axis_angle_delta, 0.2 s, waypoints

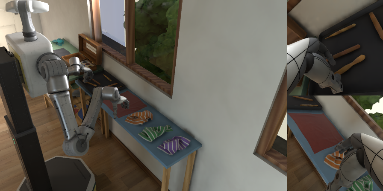R 416 -264 132, 0 0 -100, 90 43 0, 104, tips 9 -10 133, 25 112 135, 6 113 135, -11 113 131. L 510 340 33, -1 0 -100, -95 -32 1, 14, tips 16 -29 122, 18 -72 124, 7 -47 80, -11 -44 71. Base. Camera -284 -1373 1137, 52 65 -56, 79 -61 3

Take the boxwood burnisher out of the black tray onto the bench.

right position: 0.0 0.1 0.0; rotation: -0.58 -0.76 -0.29 0.4; thumb: 0.0 0.0 0.0; index: 0.0 0.0 0.0; middle: 0.0 0.0 0.0; ring: 0.0 0.0 0.0
left position: 0.1 0.0 -0.7; rotation: 0.06 -0.15 -0.99 0.9; gripper: 1.4; thumb: -0.1 0.1 0.0; index: 0.0 0.0 0.0; middle: 0.0 -0.1 0.0; ring: 0.0 0.0 0.0
base: 0.0 0.0 0.0
